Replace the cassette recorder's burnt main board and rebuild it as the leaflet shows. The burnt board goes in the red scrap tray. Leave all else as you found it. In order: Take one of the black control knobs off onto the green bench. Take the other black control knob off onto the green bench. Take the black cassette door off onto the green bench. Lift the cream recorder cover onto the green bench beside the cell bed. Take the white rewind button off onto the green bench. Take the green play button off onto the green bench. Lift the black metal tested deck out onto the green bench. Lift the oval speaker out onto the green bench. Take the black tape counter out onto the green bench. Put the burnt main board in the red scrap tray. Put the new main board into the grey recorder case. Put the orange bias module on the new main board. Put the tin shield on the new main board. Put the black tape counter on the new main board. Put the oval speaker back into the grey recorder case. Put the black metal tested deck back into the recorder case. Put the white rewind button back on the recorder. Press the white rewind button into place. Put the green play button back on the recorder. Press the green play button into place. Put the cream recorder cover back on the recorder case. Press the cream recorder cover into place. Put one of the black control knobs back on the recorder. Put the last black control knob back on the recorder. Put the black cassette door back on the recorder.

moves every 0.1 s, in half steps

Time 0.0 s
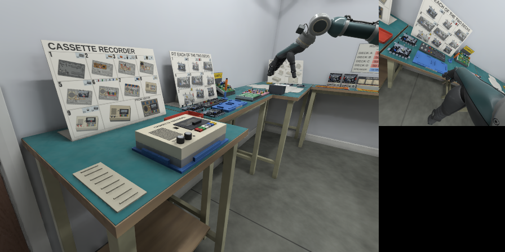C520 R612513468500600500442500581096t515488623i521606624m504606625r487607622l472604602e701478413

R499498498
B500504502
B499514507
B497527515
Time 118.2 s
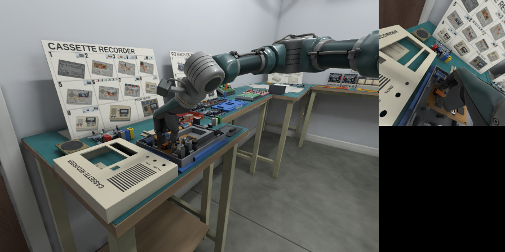C520 R491556366500600500423500564006t515531624i516560625m506545563r490543556l478542551e582494393

Ri499503500r500499502l500500503
Rm500499507r500498506l500499504
R501494497m500499504r500499504l501498506
R501472497m500499507r500497504l501498503
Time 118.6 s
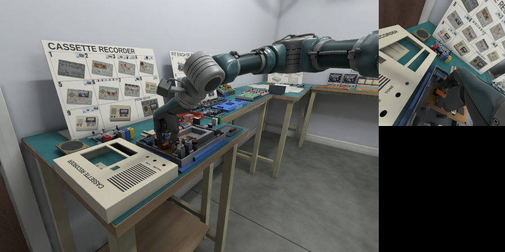C520 R491556366500600500423500564008t515530624i515563625m507544567r490541560l478541554e582494393

R502450504t500497500i500503500m500500505r500498503l500500502
R506448534t500494500i500506500m500500505r500499503l500500502
R515462570i500505500
R520478596500498500500r500500502e563486510
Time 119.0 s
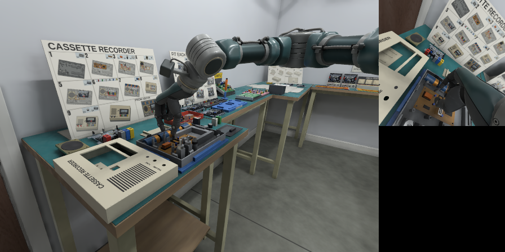C520 R491547371500600500423500563014t515526624i516567625m507543573r490539564l478540558e587491394

R524490605r500501502
R522496606l501499501
R522500606500498500500
R522500606
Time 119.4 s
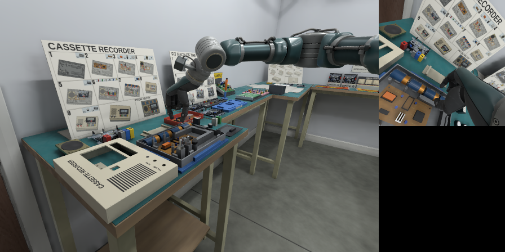C520 R497545397500600499422501562017t515525624i515569625m507544574r490540566l479539560e599491395

R522498608501498502500e533504501
R522498608503498501500e526498500
R522498608503498501500
R522498606
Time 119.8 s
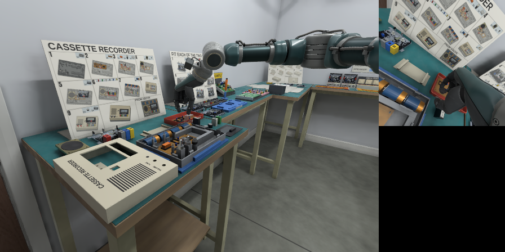C520 R502545421500600500421500561017t515525624i515569625m507544574r490540566l479539560e604491395

R522498606500498500500
R521500604
R520502596503498501500
R515512570
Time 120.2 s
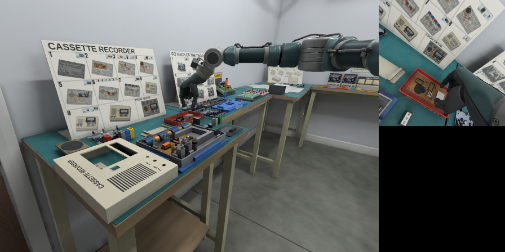C520 R506546443500600499420501560017t515525624i515569625m507544574r490540566l479539560e602493395

R510524539
R504518514e490504502
R500506500
hold
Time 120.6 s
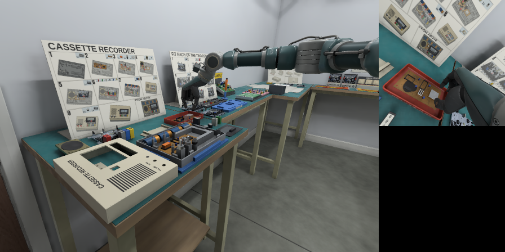C520 R508549449500600500420500560017t515525624i515569625m507544574r490540566l479539560e601494395

R500500496500500500500
R501500497
hold
R501500497
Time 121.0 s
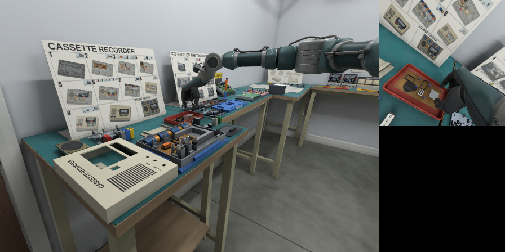C520 R508549449500600500420500560017t515525624i515569625m507544574r490540566l479539560e601495395

R501516497500498500500
R501534497
R501542497500498500500
R501536497
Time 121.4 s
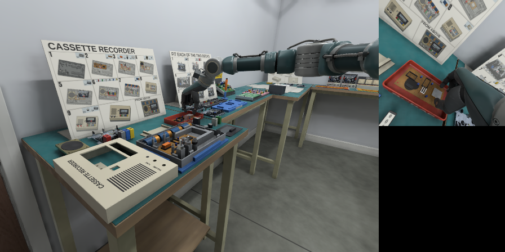C520 R508556449500600500419500559017t515525624i515569625m507544574r490540566l479539560e600497395

R500520496
hold
hold
Rt500502500i500498500
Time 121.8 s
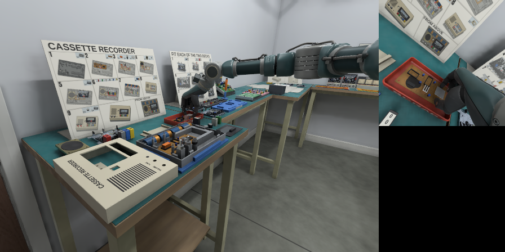C520 R508558449500600500419500559017t515525624i515569625m507544574r490540566l479539560e600499395

Rt500504500i500495500
hold
R501498497t500504500i500495500
Rt500504500i500495500
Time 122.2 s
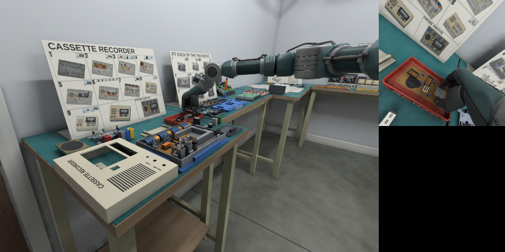C520 R508558449500600500419500559011t515528624i515565626m507544574r490540566l479539560e600499395

Rt500501499i500497499
Rt501505499i501494498m500500499r500500498l500500498
Rt501510497i502490496m500500497r500500497
Rt501511497r500500497l501500497
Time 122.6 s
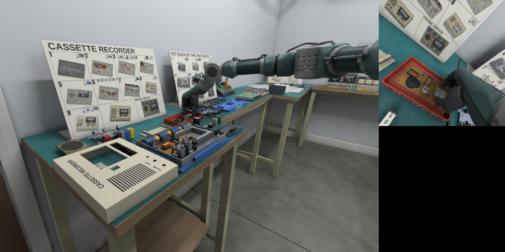C520 R508558449500600500419500559010t515528624i516563625m507544572r490540564l479539558e600499395

Rt501512497i501490497m500500497r500500497
Rm500500497r500500497l501501497
Rm500500497r500500497
Rm500500497r500500497l500500498
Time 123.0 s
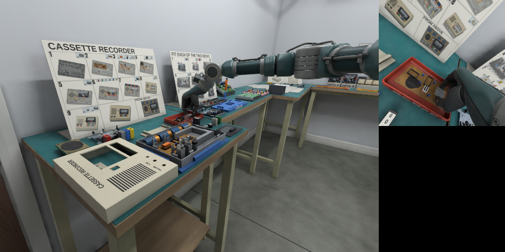C520 R508558449500600500419500559009t515529624i515563625m507544568r490540561l479540555e600499395

R501494497m500500497r500500497l500500498
R501474497
R501450493t500510497m500500497r500501498l500501498
R498438470
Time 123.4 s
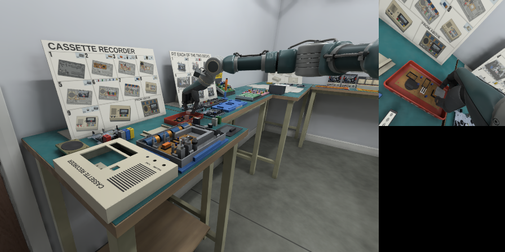C520 R508552448500600500419500559009t515529624i515563625m507544565r490540558l479540552e601497395

R498440444
R499460416m500501498r499501499l500501499e534476498
R499484396e534484498
R497498388499502498500e525488498
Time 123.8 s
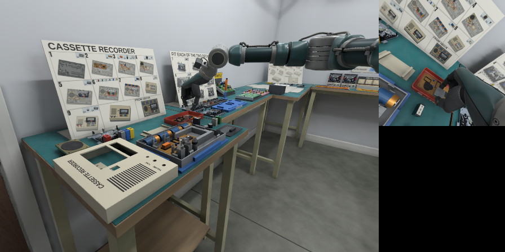C520 R507545430500600500419500559010t515529624i515563625m507545563r490541557l478541551e608492395

R497500388r500501499
R497500388
R499500385
R499500385500502500500
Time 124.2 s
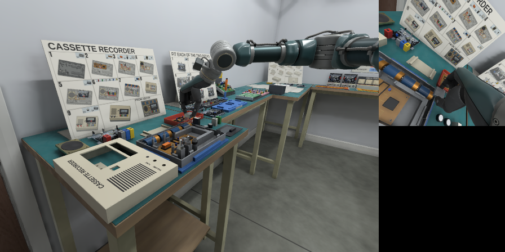C520 R507545406500600500420500560010t515529624i515563625m507545563r490542556l478541551e611491395

R497500388
R496502390
R498506399e472496501
R499522431
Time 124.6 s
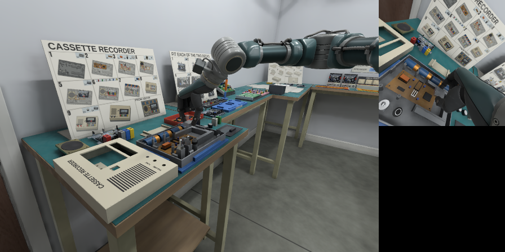C520 R506546384499600501420499560010t515529624i515563625m507545563r490542556l478541551e607491395

R499534468
R501528491
R501510497
hold
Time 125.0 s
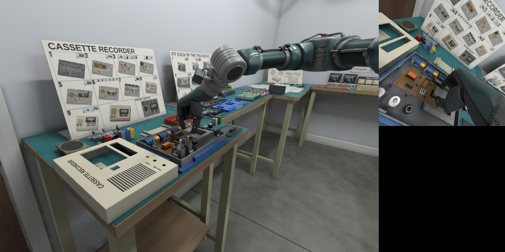C520 R506551382500600500420500560010t515529624i515563625m507545563r490542556l478541551e605493395

hold
R499506494507504501500
R501512491514504503500
R502514488517502504500
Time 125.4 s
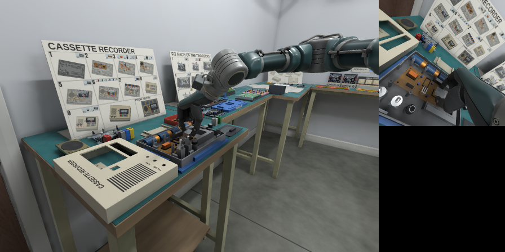C520 R506553382498600507421495561010t515529624i515563625m507545563r490542556l478541551e604494395

R500508489517500504500
R501508491512500502500
R501508497
R500506504
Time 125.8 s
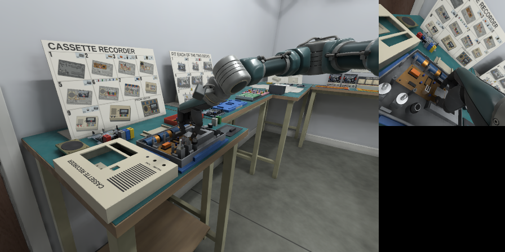C520 R506555381497599513421490561010t515529624i515563625m507545563r490542556l478541551e602495395

R499500507498500501500
R499502507490500498500
R498504505483500496500
R498504501483500496500
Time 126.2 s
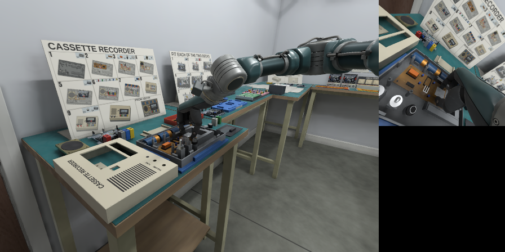C520 R506555383499600505421496562010t515529624i515563625m507545563r490542556l478541551e603495395

R499504498486500497500
hold
hold
hold
Rt501506499i501495499
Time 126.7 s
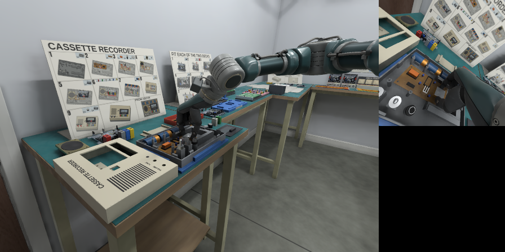C520 R506556382500600500421500562010t515529624i515563625m507545563r490542556l478541551e604495395

Rt501500500i500499500
Rt500499500i500501500
Rt500498500i500501500
Rt500498500i500502500
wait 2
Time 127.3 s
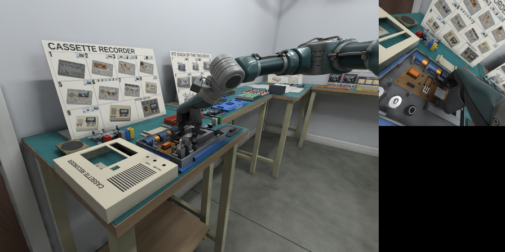C520 R506556382500600500421500562014t515526624i515565625m507545563r490542556l478541551e604495395

Ri500502500m500499505r500500503l500500503
R501486497i500502500m500499506r500499504l500499503e501488502
R501460497i500502500m499500506r500498507l501498506e504474498
R503444518t500497500i500504500m499500504r500499505
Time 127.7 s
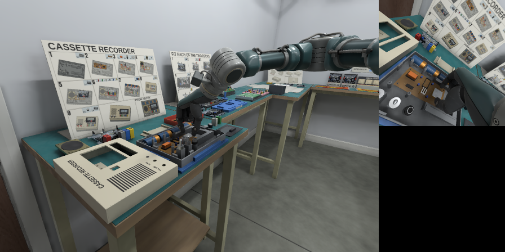C520 R506551383500600500421500562016t515525624i515568625m506544569r490540562l479540556e604493395

R513450555m500501504r500499504l500500503
R518468577500498500500m500500502r500500502l500500502
R517486569m500500502r500500502
R512496558500498500500m500500502
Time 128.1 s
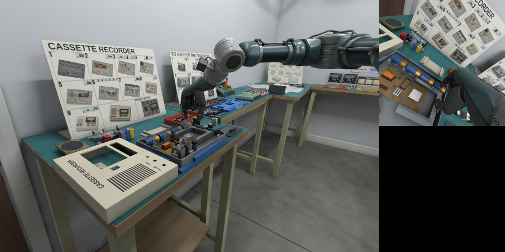C520 R509545397500600500421500561020t515523624i515572625m506544572r490540565l479540559e611491394

R512500554500498500500l500499501
R514500564500496500500m500500502
R519498585e523496497
R520500587
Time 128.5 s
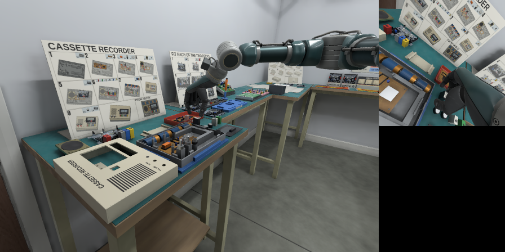C520 R513545414500600499419501559020t515523624i515572625m506544574r490540566l478539560e616491394

R517504569503498501500
R510506539
R504502515
R500498500500500500500
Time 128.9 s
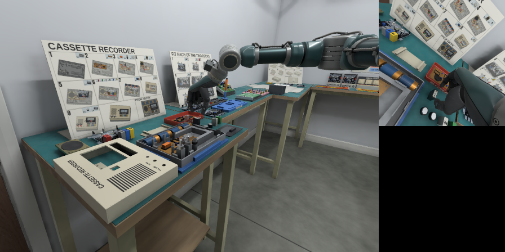C520 R515546421500600500419500558020t515523624i515572625m506544574r490540566l478539560e617492394

hold
hold
R498516496
R498532496500502500500
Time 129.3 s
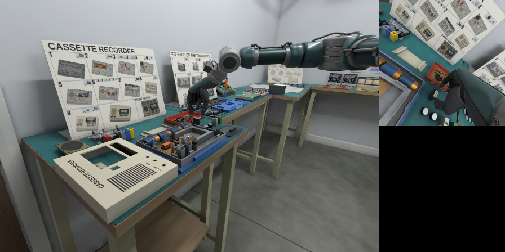C520 R514549421500600500419500558020t515523624i515572625m506544574r490540566l478539560e617492394

R499536498
R501528497
R501516497
hold
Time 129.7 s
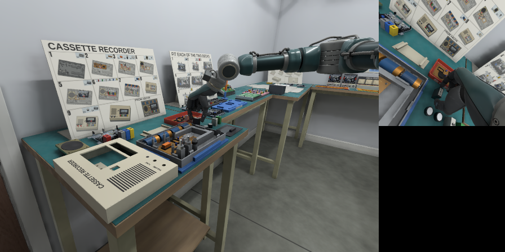C520 R514554421500600500419500559020t515523624i515572625m506544574r490540566l478539560e616494394

hold
Rt501501500i500498500
Rt501504500i500496500
Ri500496500
Ri500496500
Rt500503500i500496500
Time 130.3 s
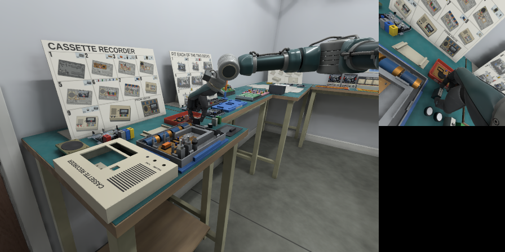C520 R514554421500600500419500559014t516526624i515568625m506544574r490540566l478539560e616494394

Ri500496500
Rt500503500i500498500
Rt500501500i500497499
Rt500506499i501492498m500500498r500500498l501501498
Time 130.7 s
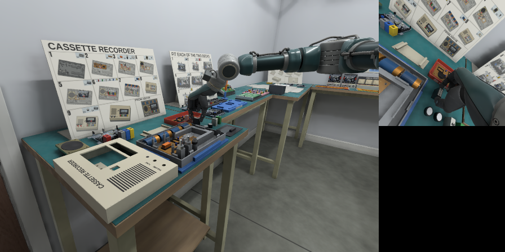C520 R514554421500600500419500559012t516527624i515566626m506544574r490540566l478539560e616494394

Rt500510498i501488497m500500497r500500497
Ri501490497m500500497r500500497l501501497
Rt501512497i502489497m500500497r500500497
Ri502489497m500500497r500500497l500500498
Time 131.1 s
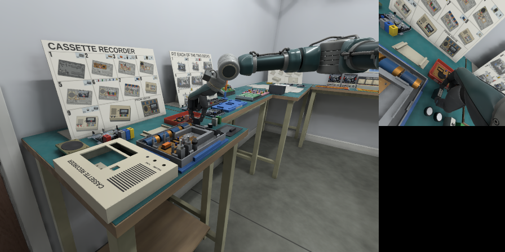C520 R514554421500600500419500559011t515528624i515564625m507544571r490540562l479540556e616494394

Rm500500497r500500497l500500498
Rm500500497r500500497l500500498
R500496496
R500476496m500500497r500501497l500501498
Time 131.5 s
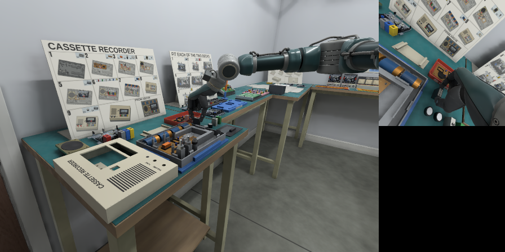C520 R515554421500600500419500559011t515528624i516564625m507544567r490540559l479540554e616494394

R498452496
R494430487m500500497l500501498
R490424472e497468499
R478444440500502500500m500501498r500501499l500501499e487476501
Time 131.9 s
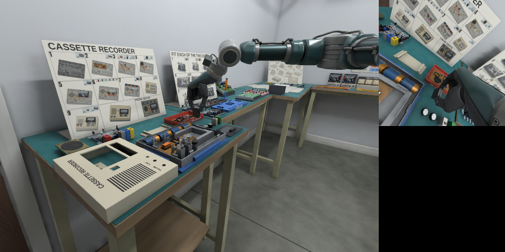C520 R513541419500600500419500559011t515528624i516564625m507544564r490541557l478541552e617490394

R469474413e473486503
R464494400
R462498401r499502499
R462500401
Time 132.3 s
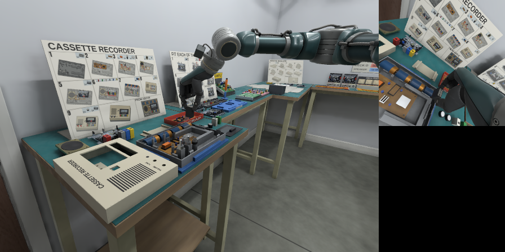C520 R506538400500600500420500560011t515528624i516564625m507545563r490542556l478542551e609488395

R464500400e446490501
R464502402499502498500
R468506409
R478520440
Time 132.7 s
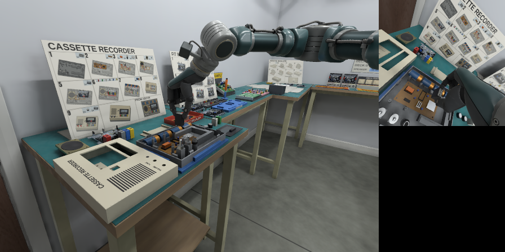C520 R499538382500600500421500561011t515528624i516564625m507545563r490543556l478542551e597486395

R490530472
R499524492
R500510496
hold
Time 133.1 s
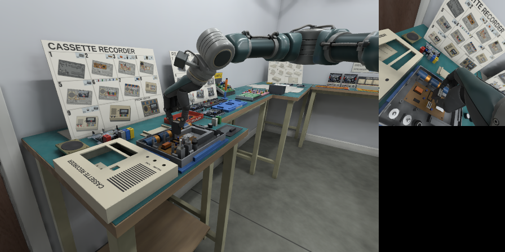C520 R497543376500600499421501561011t515528624i516564625m507545563r490543556l478542551e594488395

hold
R499508503490500498500
R497518508480502498500
R498522510477502497500
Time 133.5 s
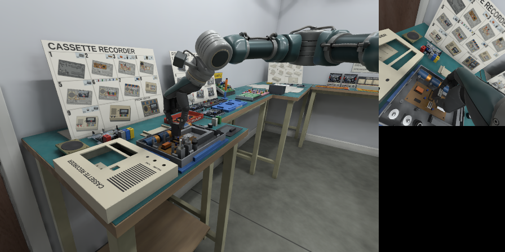C520 R497545377501600492421506561011t515528624i516564625m507545563r490543556l478542551e595489395

R501520506481500497500
R501514502489500500500
R499510498
R498504501
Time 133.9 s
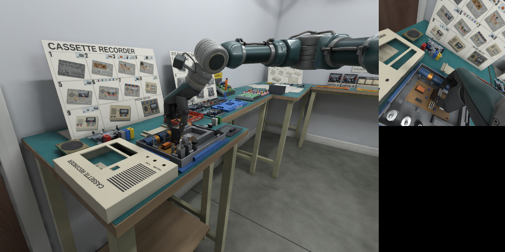C520 R497548378502599483421512560011t515528624i516564625m507545563r490543556l478542551e596492395

R499502503502500499500
R501502497513500499500e496492500
R502504488522500501500
R500504485520500502500
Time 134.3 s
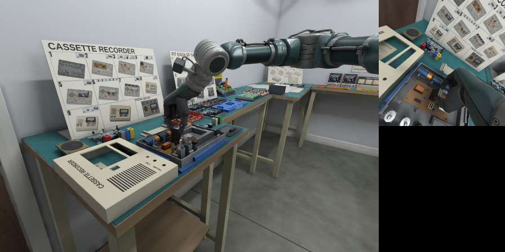C520 R497549378502599489421509561011t515528624i516564625m507545563r490543556l478542551e594491395

R500504489512502502500
R499502494506500499500
R500500496
hold
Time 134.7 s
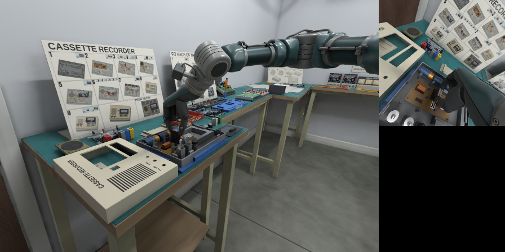C520 R497550377502600497421503561011t515528624i516564625m507545563r490543556l478542551e593491395

hold
hold
Rt502512497i501490498
hold
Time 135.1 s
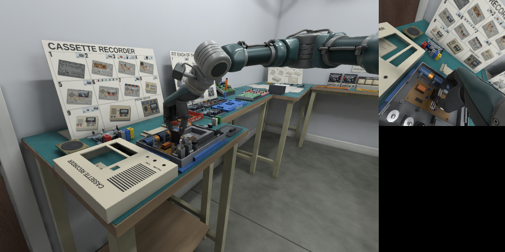C520 R497550377502600497421503561011t516528624i515565626m507545563r490543556l478542551e593491395

hold
Rt501510497i501490497
Rt501504499i501496499
Rt500499500i501500500
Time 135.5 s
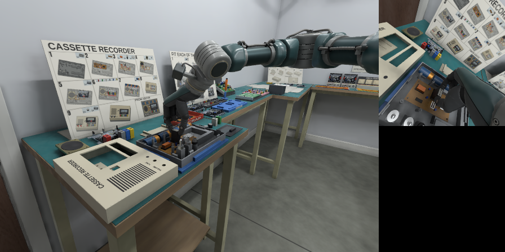C520 R497550377502600497421503561012t516528624i515565626m507545563r490543556l478542551e593491395

Rt500499500i500501500
Rt500498500i500502500
Rt500498500i500502500
Rt500496500i500505500m500500501
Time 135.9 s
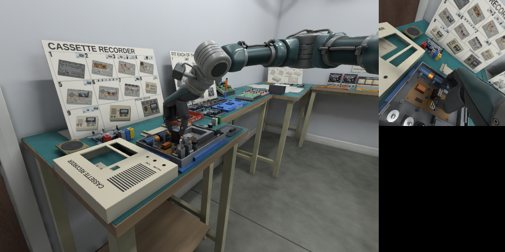C520 R497550377502600497421503561015t516526624i515567626m507545563r490543556l478542551e593491395

Rt500496500m500499505r500499502l500500503
Rm500498507r500498506l501498505
Rm500498508r500498504l501497504
R499498498m500500506r500498506l501498504
